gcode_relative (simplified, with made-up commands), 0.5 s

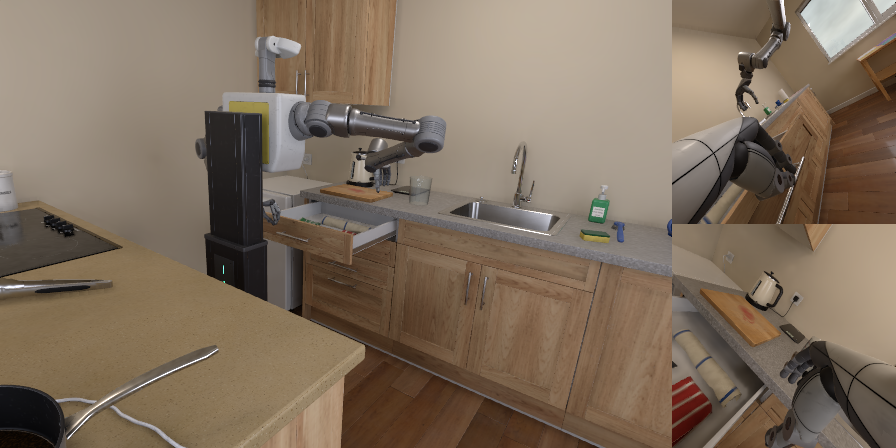R 546 -226 1054, 17 5 -98, 95 27 18, 71, tips 11 7 134, 25 94 136, 7 95 135, -11 95 131. L 202 117 881, 25 -39 -88, -47 75 -47, 0, tips 17 -44 134, 25 -55 135, 6 -54 135, -11 -55 131. Base. Camera -1046 -1164 1400, 77 57 -28, 61 -80 4

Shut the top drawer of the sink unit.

T2 G91 G1 X8.4 Y-1.0 Z-59.4 A-1.4 B-0.6 C-0.5 S0.1
